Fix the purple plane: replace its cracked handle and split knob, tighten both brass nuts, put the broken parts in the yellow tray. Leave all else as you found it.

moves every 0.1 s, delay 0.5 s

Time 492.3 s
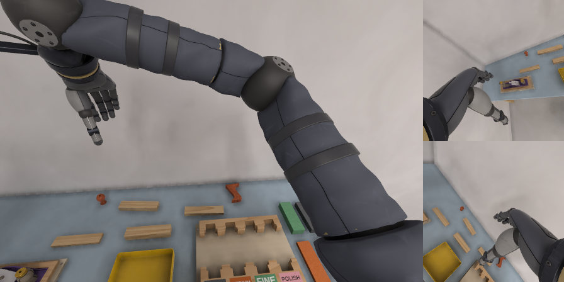C533 R438545333500600500455500589096t515488623i521606624m504606625r487607622l472604602e525521327 L359548256500600500545500411096t515512623i521394624m504394625r487393622l472396602e375546170 E473533

R486511478486489508500e503514507
R485510475483489510500e503517508
R485508472481488512500e505519509
R485503470479488514500e506520509
R486498469477489516500e506522509
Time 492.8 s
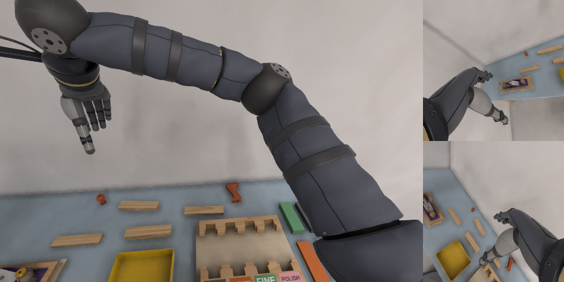C533 R434549327495599488446507584096t515488623i521606624m504606625r487607622l472604602e526525329 L359548256500600500545500411096t515512623i521394624m504394625r487393622l472396602e375547170 E473533

R487493469475490518500e507525509
R489486471473492519500e508528509
R491479475471494520500e508528508
R493473482469496521500e509529507
R496468492467499522500e510529506
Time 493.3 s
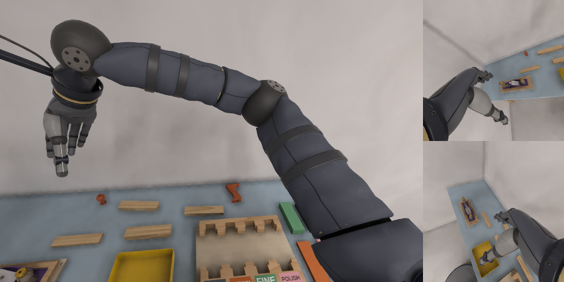C533 R425554312482587455426519565096t515488623i521606624m504606625r487607622l472604602e528533333 L359548256500600500545500411096t515512623i521394624m504394625r487393622l472396602e375546170 E473533

R499465503466503522500e511531505
R502464516464506522500e512534505
R504466529463510521500e514533503
R506472543462514518500e514534501
R509482554461516515500e514536499
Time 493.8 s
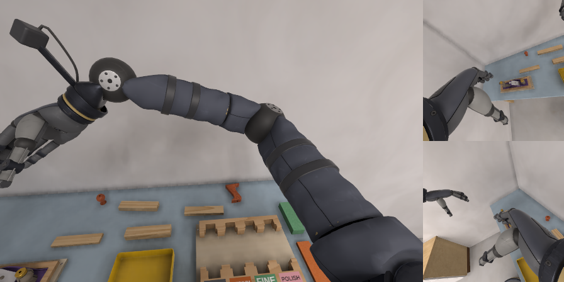C533 R419543296467544417412517544096t515488623i521606624m504606625r487607622l472604602e531547337 L359548256500600500545500411096t515512623i521394624m504394625r487393622l472396602e375547170 E473533

R512491562460518513500
R514502563458518510500
R515512557455516508500e507535493
R515520547452513506500e501538490
R514528536449508505500e496540487
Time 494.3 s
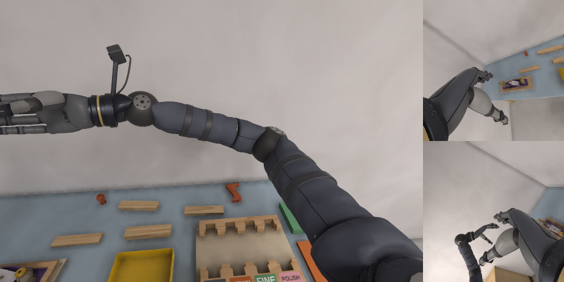C533 R419522307451470418413512548096t515488623i521606624m504606625r487607622l472604602e538564339 L359547256500600500545500411096t515512623i521394624m504394625r487393622l472396602e375546170 E473533

R514535526447505506500e493540485
R515545519445504505500e491541481
R519560516442503503500e496542478
R528576519440503502500e509542476
R539589524442504503500
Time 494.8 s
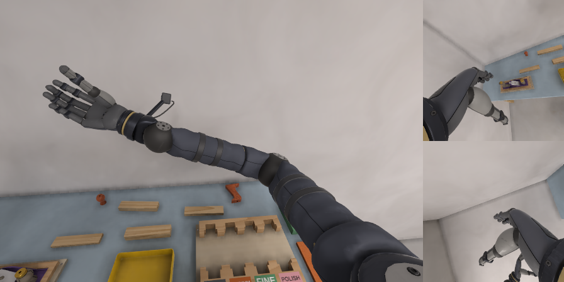C533 R426523341444419484425541553096t515488623i521606624m504606625r487607622l472604602e543583336 L359548256500600500545500411096t515512623i521394624m504394625r487393622l472396602e375547170 E473533

R550592528447506504500
R558589528452509505500e555521478
R562582523456511505500e558511479
R562573515459512505500e556505479
R559563506463513505500e552500479
